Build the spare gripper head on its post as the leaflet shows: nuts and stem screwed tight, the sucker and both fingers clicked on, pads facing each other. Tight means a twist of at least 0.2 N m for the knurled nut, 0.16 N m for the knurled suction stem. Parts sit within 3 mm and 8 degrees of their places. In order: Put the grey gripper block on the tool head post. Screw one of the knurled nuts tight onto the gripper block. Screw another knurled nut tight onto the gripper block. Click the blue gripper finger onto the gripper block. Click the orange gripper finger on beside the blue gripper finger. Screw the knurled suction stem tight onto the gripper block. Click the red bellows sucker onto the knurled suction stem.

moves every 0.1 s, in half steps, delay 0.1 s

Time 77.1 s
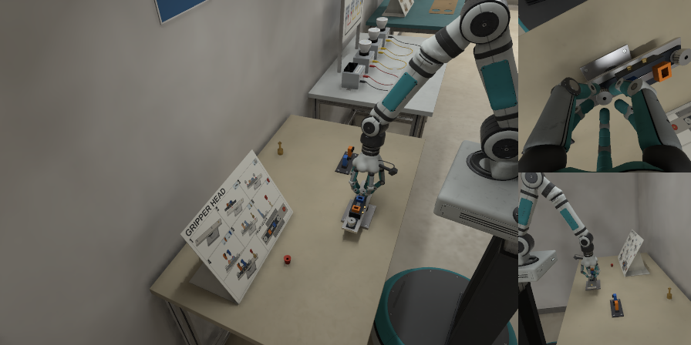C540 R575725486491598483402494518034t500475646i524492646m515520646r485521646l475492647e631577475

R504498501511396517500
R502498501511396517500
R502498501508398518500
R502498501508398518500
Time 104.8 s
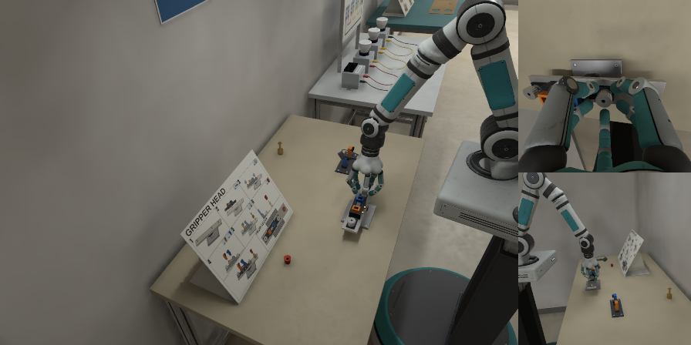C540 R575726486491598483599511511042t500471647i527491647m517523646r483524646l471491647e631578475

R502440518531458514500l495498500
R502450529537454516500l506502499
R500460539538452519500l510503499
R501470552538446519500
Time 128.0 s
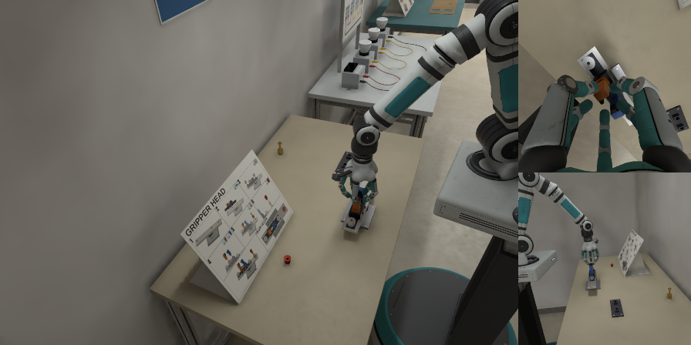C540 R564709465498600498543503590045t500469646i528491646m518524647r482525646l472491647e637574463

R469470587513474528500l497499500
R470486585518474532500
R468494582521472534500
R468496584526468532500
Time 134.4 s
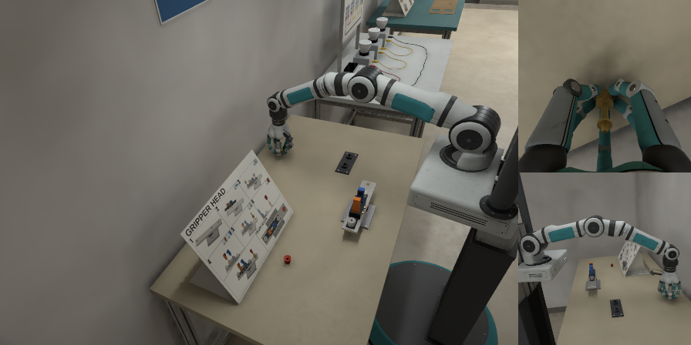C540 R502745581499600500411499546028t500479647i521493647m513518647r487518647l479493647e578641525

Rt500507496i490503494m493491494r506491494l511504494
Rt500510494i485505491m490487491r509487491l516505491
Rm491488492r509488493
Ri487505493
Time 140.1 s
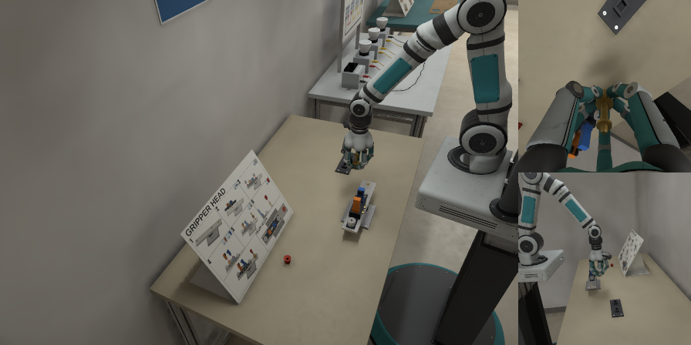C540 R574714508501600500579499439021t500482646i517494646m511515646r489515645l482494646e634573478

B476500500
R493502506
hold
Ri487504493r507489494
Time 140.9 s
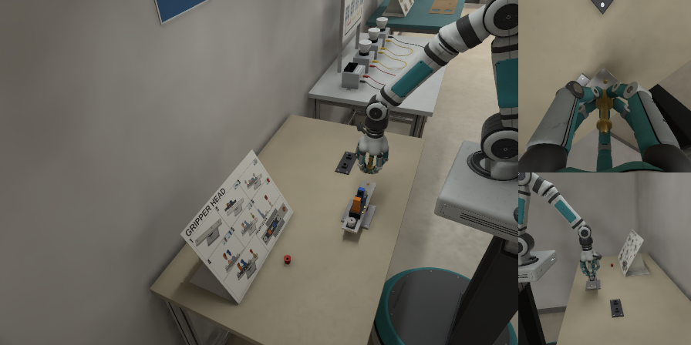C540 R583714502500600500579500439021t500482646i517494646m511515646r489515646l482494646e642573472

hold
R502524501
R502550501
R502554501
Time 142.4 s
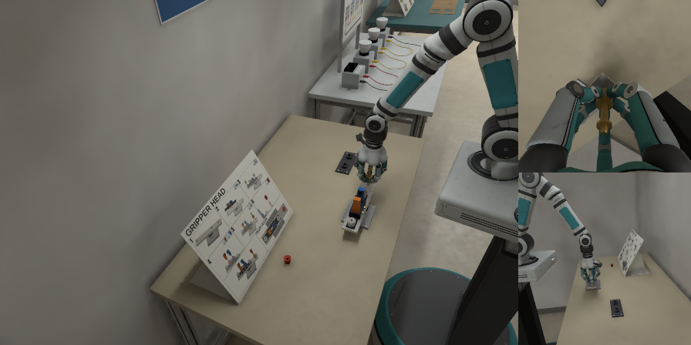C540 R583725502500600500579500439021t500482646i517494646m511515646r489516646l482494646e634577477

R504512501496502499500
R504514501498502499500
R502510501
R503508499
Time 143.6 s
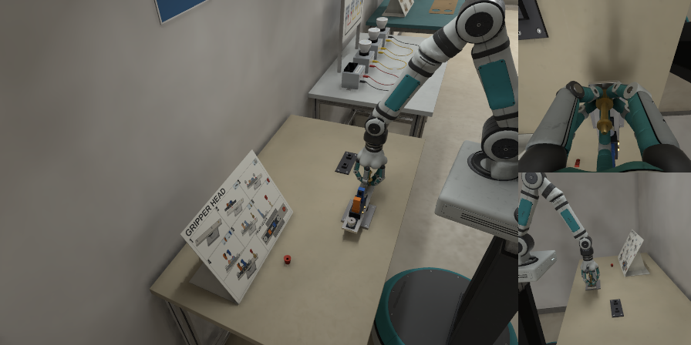C540 R583729502499600499506499400021t500482646i517494646m511515646r489516646l482494646e631579479

hold
hold
R502494501500542500500
R502498501500586500500i488506493m491488492r506487493
R502498501500600500500
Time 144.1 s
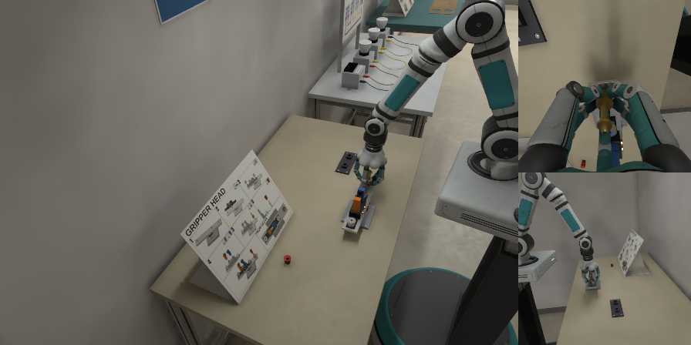C540 R583729502499600499484499401021t500482646i518494646m512515646r489516646l482494646e630579478

R502496501501600498500
R502496501501602498500
R502496501500602500500
R502496501500602500500
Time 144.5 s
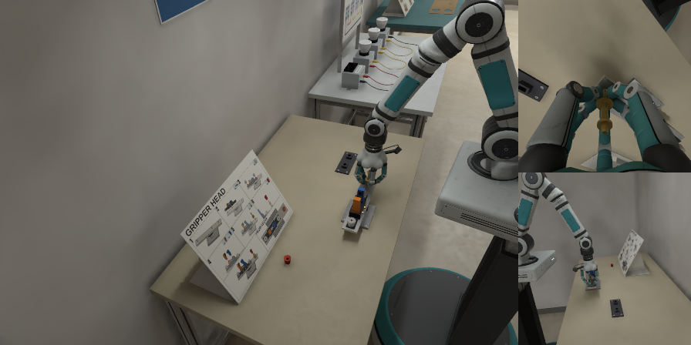C540 R583729502500600500426500432021t500482646i518494646m511515646r489516646l482494646e630579478

R502496501500602500500
R502496501500602500500
R501496503499604502500
R501496503499606502500
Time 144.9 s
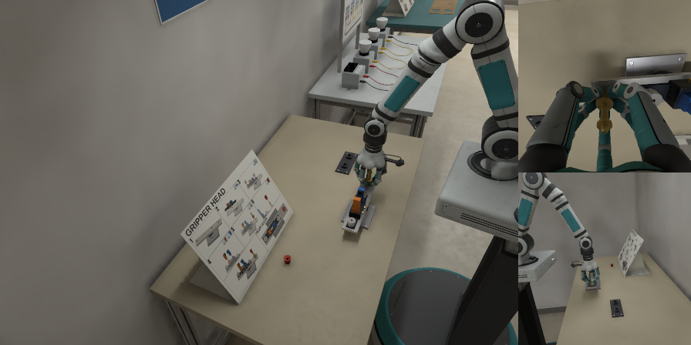C540 R583729502500600500400500502021t500482646i518494646m511515646r489516646l482494646e630579478

R502496501500606500500
R502496501500606500500
R503496503500606500500
R503496503500608500500
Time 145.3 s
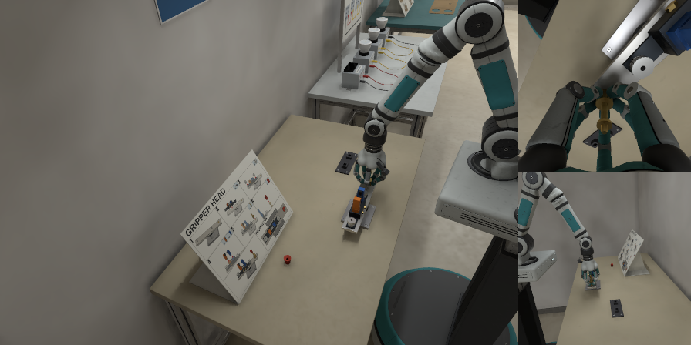C540 R583729501500600500439500579021t500482646i518494646m511515646r489515646l482494646e630579478

R504496501500608500500
R504496501500606500500i487505493m491489493l514505492
R504496501500606500500
R504496501502606501500
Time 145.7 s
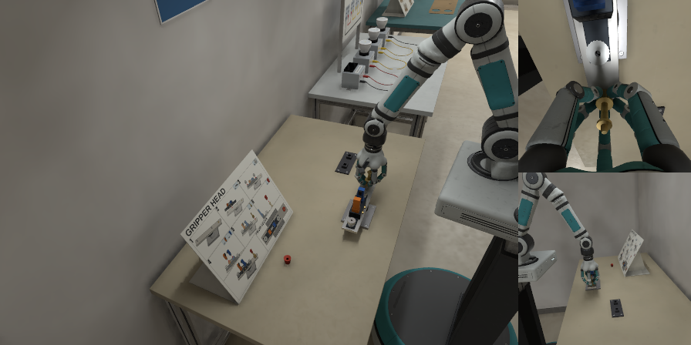C540 R583729502501600500505500600021t500482646i518494646m511515646r489515646l482494646e630579478

R504496501502606501500
R504496501500606500500
R504496501500606500500
R504496501500606500500
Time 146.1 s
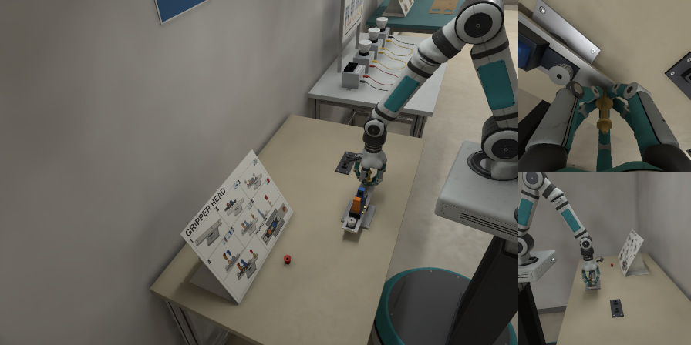C540 R583729502501600500575500566021t500482646i518494646m511515646r489515646l482494646e630579478

R504496501499606502500
R504496501500608500500
R502498501500588500500t500506497i493502496m495494496r504493496l508504496
R503498499500544500500t500501500i499500500m500499500r501499500l501500500
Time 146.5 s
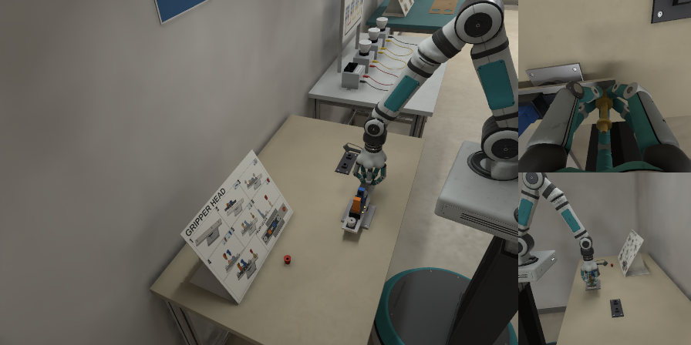C540 R583729502500600500599499483021t500482646i517494646m511515646r488515646l482494646e630579478

Rt500499500i501500500m501500500r499500500l499500500
Rt500499500r499500500
R504498501t500499499i501500499m500501499r499500499l499500499
Rr499501499l499499499
Rt500496500i504499500m502503500r497503500l496499500
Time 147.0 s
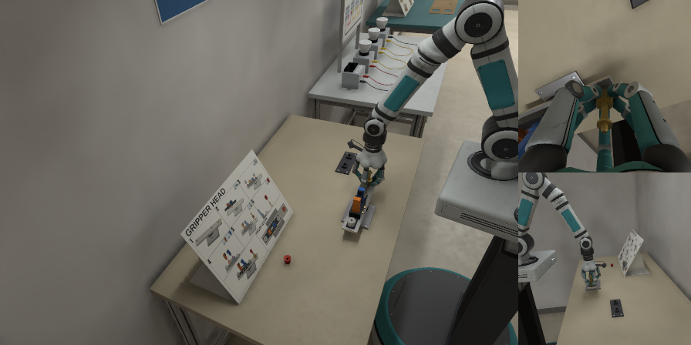C540 R583729502500600500596500473025t500480646i519494646m512516646r487517646l480493646e630579478

Rm502503500r498503500l497499500
Rm502503500
hold
R503498499500480500500t500499500i501500500l499500500
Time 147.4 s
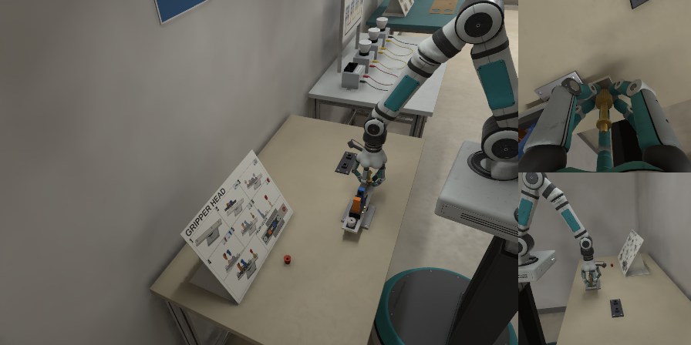C540 R583729502500600500596500473033t500476646i523493646m514520646r485520646l477492646e630579478

R503498499500438500500
R502498501500406500500
R502498501500396500500
R502500501499394502500m501501500
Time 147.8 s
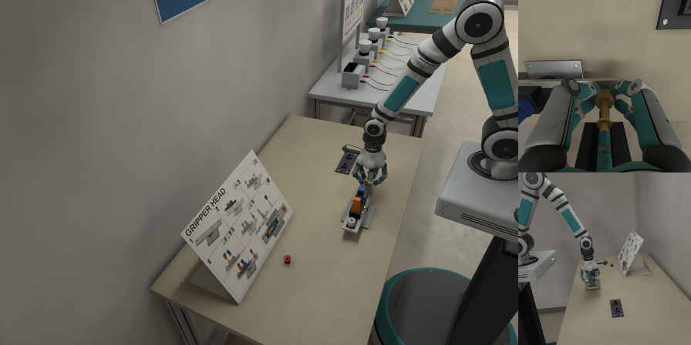C540 R583729502501600500597499523033t500475646i523493646m514520646r485520646l476492646e630579478

R504500501499394502500
R504498501500394500500
R502498501500394500500
R502498501500394500500
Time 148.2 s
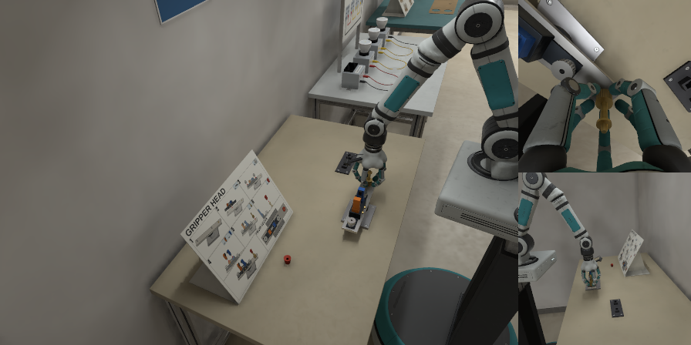C540 R583729502500600500543500590034t500475646i523493646m515521646r485520646l476492646e630579478

R504498500500394500500
R504498500500392500500
R502498501500392500500
R502498501500394500500
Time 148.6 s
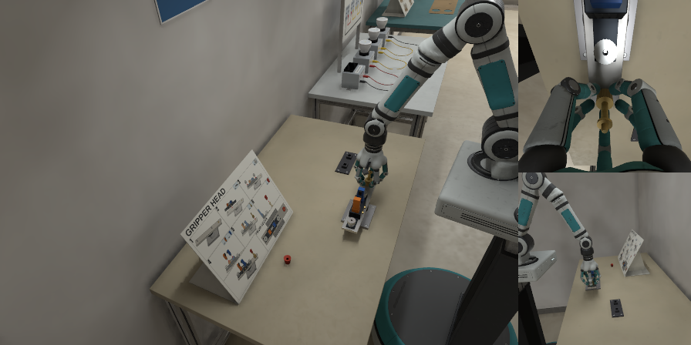C540 R583729502500600500474500597034t500475646i523493646m515521646r485520646l476492646e630579478

R502498501500396500500
R504498501500398500500
R504498501500398500500
R503500499500398500500
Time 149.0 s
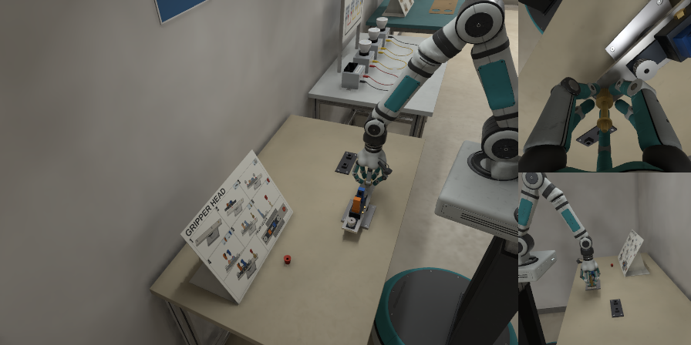C540 R583729502500600501414500550034t500475646i523493646m515521646r485520646l476492646e630579478

R503500499500398500500
R502498501500398500500
R504498501500398500500
R504498501500400500500
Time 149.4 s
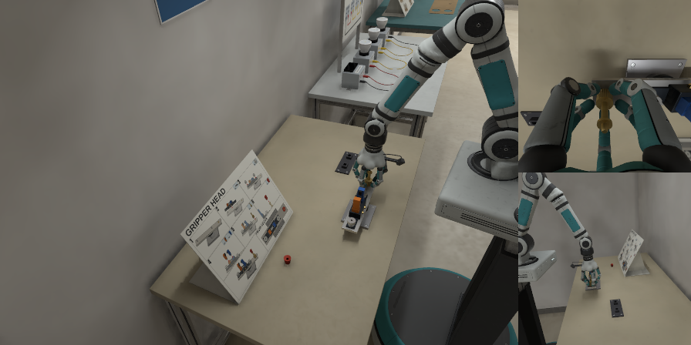C540 R583729502500600500403500476034t500475646i523493646m515521646r485520646l476492646e630579478

R502498501500400500500
R502498501500398500500
R503498499500398500500
R504498500500396500500
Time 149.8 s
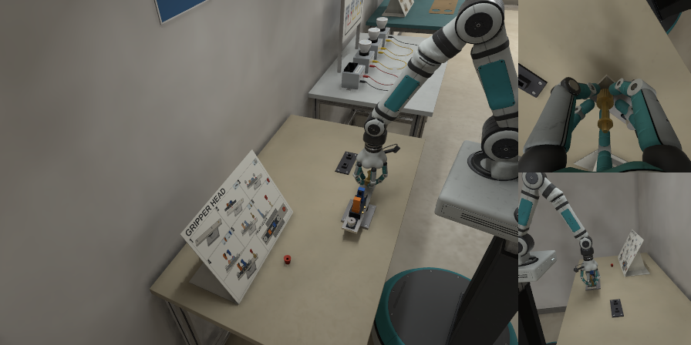C540 R583729502500600500455500411034t500475646i523493646m515521646r485520646l476492646e630579478

R504498501500394500500
R502498501500394500500
R502500501500394500500
R502500501500394500500
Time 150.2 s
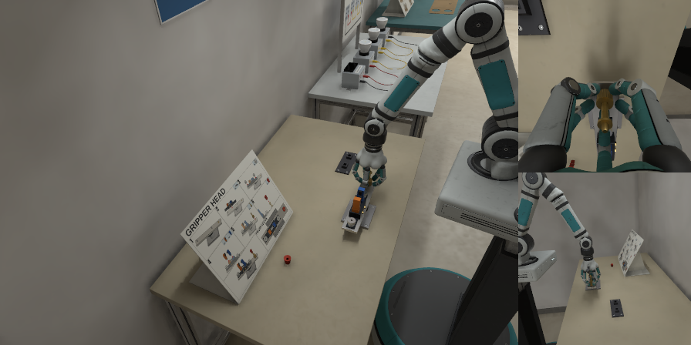C540 R583729502500600500523500403034t500475646i523493646m515521646r485520646l476492646e630579478

R504498501499394502500
R504498501499418502500
R504498501500460500500
R503498499
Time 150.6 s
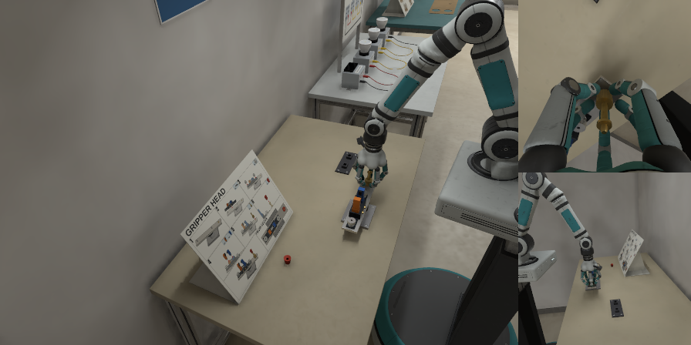C540 R583729502500600500578500437034t500475646i523493646m515521646r485520646l476492646e630579478

hold
hold
R502498501501500503500t500503500i497501500m498498500r502498500l503501500
Rt500504500i496501500m496495500r503497500l504501500
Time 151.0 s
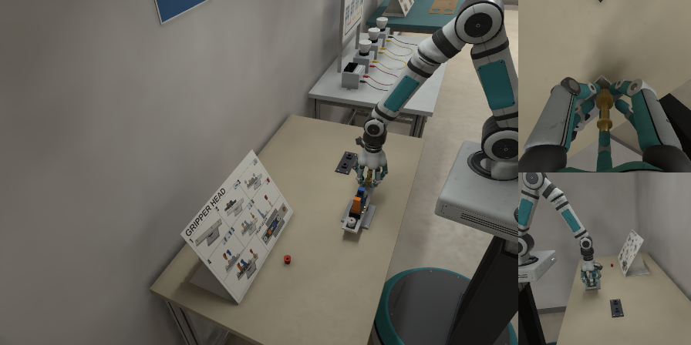C540 R583729502500600500579500438034t500475646i523493646m515521646r485520646l476492646e630579478

Rt500504500i496501500m495493500
R504498501500508500500t500504500i496501500m498496500r502497500l504502500
R504498501500544500500t500504500i496501500m501500500r502496500l504502500
R502498501499584502500t500504500i496501500m501501500r502496500l505502500
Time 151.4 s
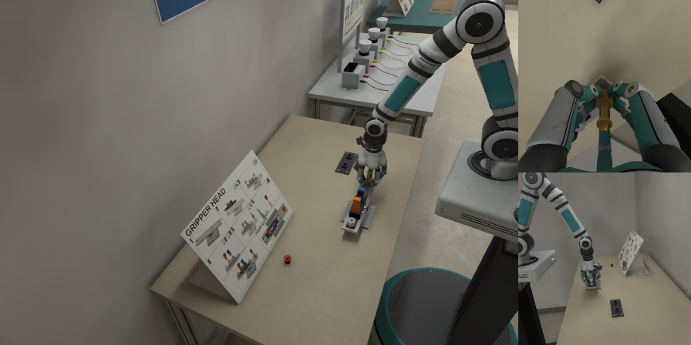C540 R583729502500600500575500434025t500480646i519494647m512516647r488517646l480494647e630579478

R503500499500602500500t500501499i497501498m497497498r501497498l503500498
R504500500500604500500t500505497i491504495m493491495r504492495l508501495
R502500501500602500500t500509495i486506492m490487493r507488492l513503492
R502498501500602500500t500510495i486506492m491488493r508488493l514504492
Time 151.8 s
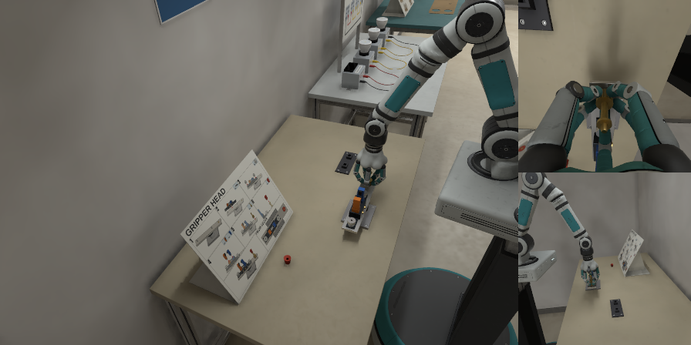C540 R583729502500600501510501400022t500481646i518493646m511515646r489516646l481494646e630579478

R502498501500602500500r508488493
R502498501500602500500
R502498501500602500500r507488493
R502498501500604500500m492488493
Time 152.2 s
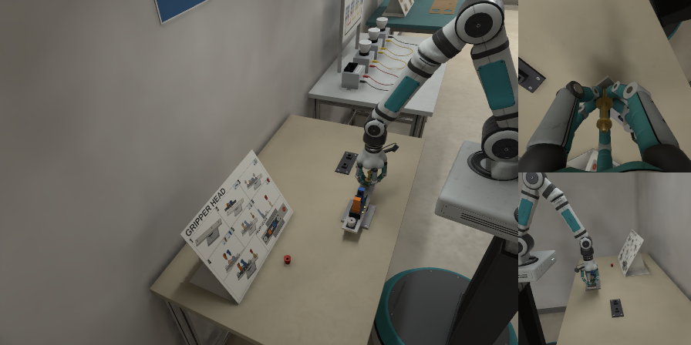C540 R583729502501600501431501428021t500482646i517494646m511515646r489516646l482494646e630579478

R502498501499606502500
R502498501499606502500
R504498501500606500500
R502498501500608500500
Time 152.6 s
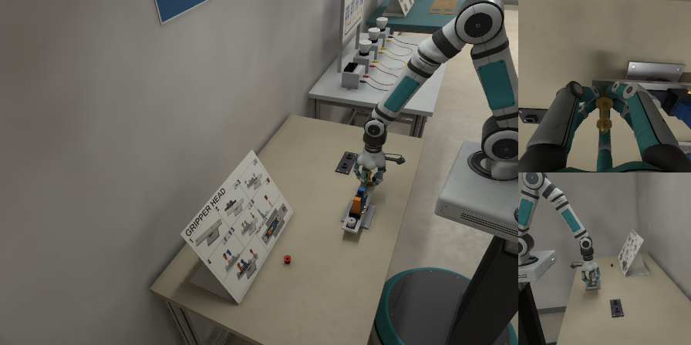C540 R583729502500600500401500489021t500482646i517493646m511515646r489515646l482494646e630579478

R502498501500608500500
R504498501500606500500
R504498501500606500500
R504498501500606500500
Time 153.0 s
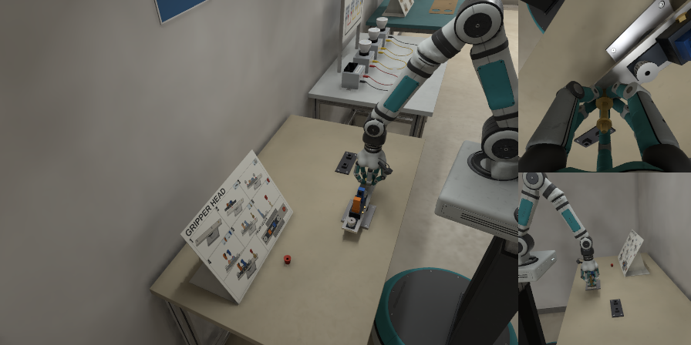C540 R583729502501600500423501564021t500481646i517493646m511515646r489515646l482494646e630579478

R504498501500606500500
R504498501500608500500
R504498501500608500500
R504498501500606500500i486507492m493488493r506488493l513504493
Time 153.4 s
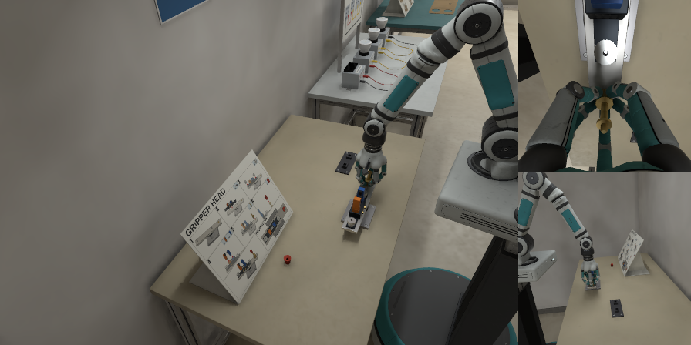C540 R583729502501600499493501600021t500481646i517493646m511515646r489515646l482494646e630579479

R504498501500606500500
R504498501500606500500
R504498500502604501500
R504498500502602501500
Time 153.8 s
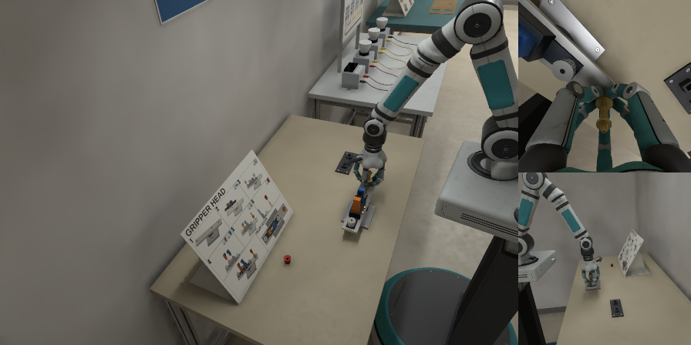C540 R583729502500600500573500568021t500481646i517494646m511515646r489515646l482494646e630579478

R502498501500602500500
R502498501499602502500
R502498501499602502500
R502498501500594500500t500507496i490505494m495491495r505491495l510503495
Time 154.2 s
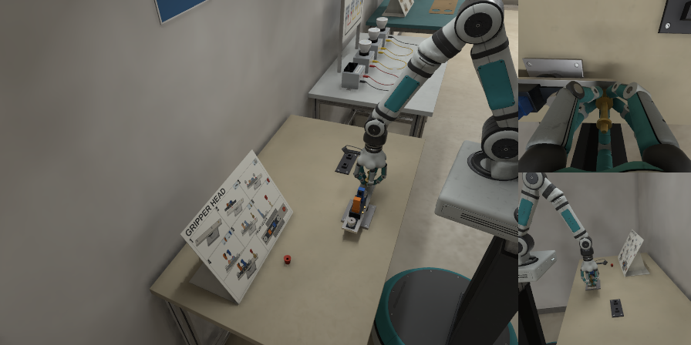C540 R583729502499600500600501508021t500481646i517494646m511515646r489515646l482494646e630579478

R502498501500558500500t500503498i496502498m498497498r502497498l503501498
R502496501500522500500t500499500i501500500m500501500r500501500l499500500
hold
Rt500499500m501500500r499500500
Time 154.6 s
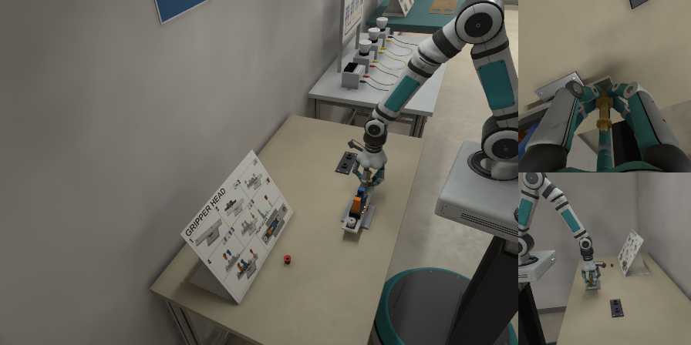C540 R583729502500600500596500472025t500480646i519493647m512517647r488517647l480493646e630579478

Rt500499500i501500500m501500500l500499500
Rt500497500i503499500m502502500r498502500l497499500
Rt500496500i504499499m502503499r497503499l496498499
Rt500497500l497499500
R504500500t500498500i503499500m502502500r499501500
R504500500500492500500i502500501r500501501
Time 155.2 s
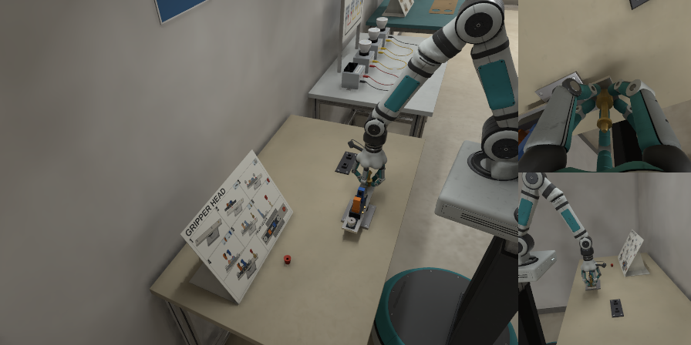C540 R583729502500600500596500472031t500476646i522492646m514519646r486519646l477492646e630579478

R503500499500456500500m501501501
R502498501500420500500t500499500l499500500
R502498501500402500500m500501500
R504498501500398500500
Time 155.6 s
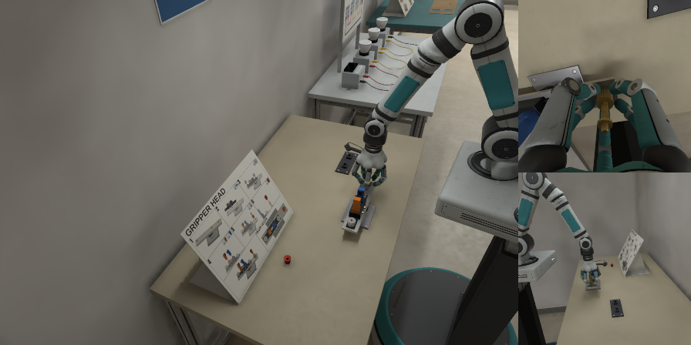C540 R583729502500600500600500503034t500475646i524492647m515520647r485520647l476492646e630579478

R504498501500398500500
R504498501499396502500
R502498501499394502500
R502498501500394500500
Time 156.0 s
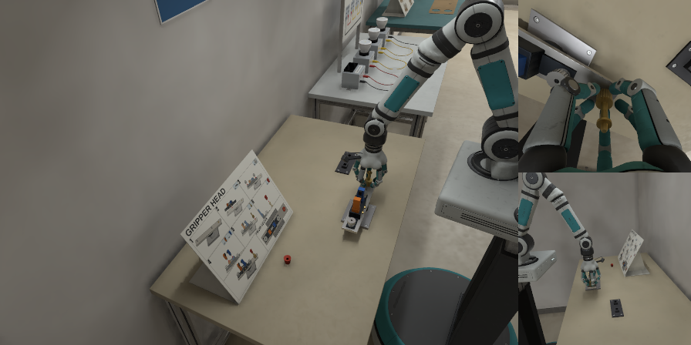C540 R583729502500600500569500572034t500475646i524492647m515520646r485521647l476492646e630579478

R502498501500394500500
R503500499500392500500
R504500500500392500500
R504498501500394500500
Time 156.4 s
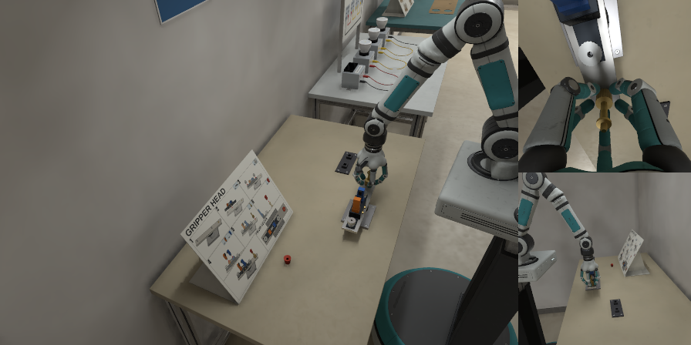C540 R583729502500600500486500599034t500475646i524492647m515521646r486521647l476492646e630579478

R504498501500394500500
R502498501500394500500
R503498499500394500500
R502498501500394500500
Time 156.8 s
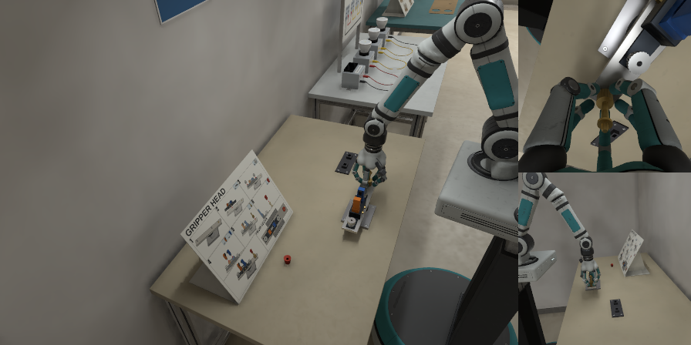C540 R583729502500600500426501567034t500475646i524492647m515521646r486521647l476492646e630579478

R502498501500394500500
R502498501500394500500
R502498501500394500500
R504498501500392500500
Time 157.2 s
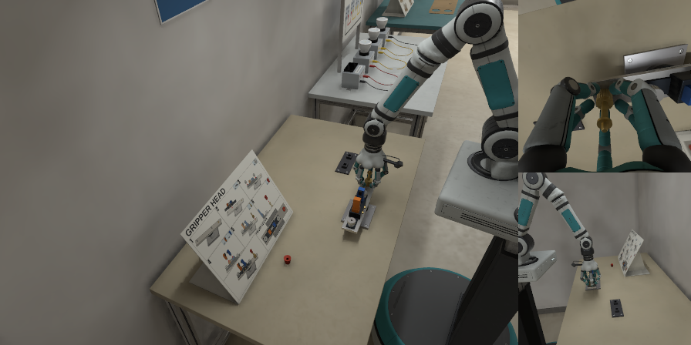C540 R583729502501600500400501493034t500475646i524492647m515521646r486521647l476492646e630579478

R504500500500392500500
R503500499500396500500
R502498501500398500500
R502498501499398502500
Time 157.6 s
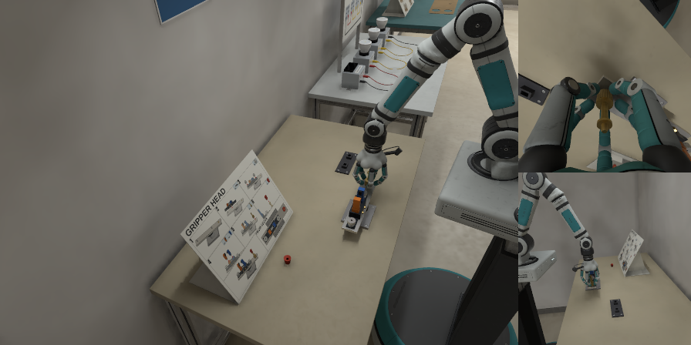C540 R583729502501600500436501424034t500475646i524492647m515521646r486521647l476492646e630579478

R504498501499398502500
R504498501500398500500
R504498500502398501500
R503498499500400500500
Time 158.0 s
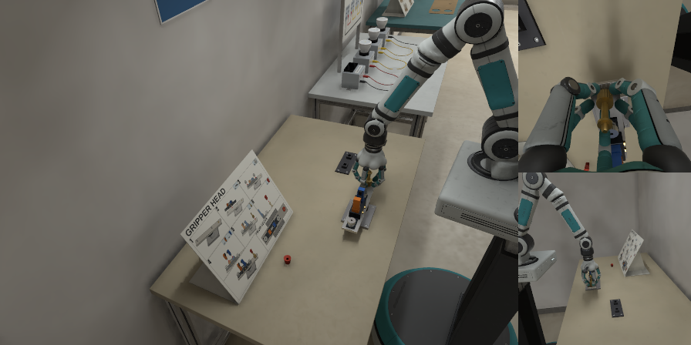C540 R583729502500600500507500400034t500475646i524492647m515521646r486521647l476492646e630579478

R502498501500400500500
R502498501500406500500
R504500501500440500500
R504498501499478502500
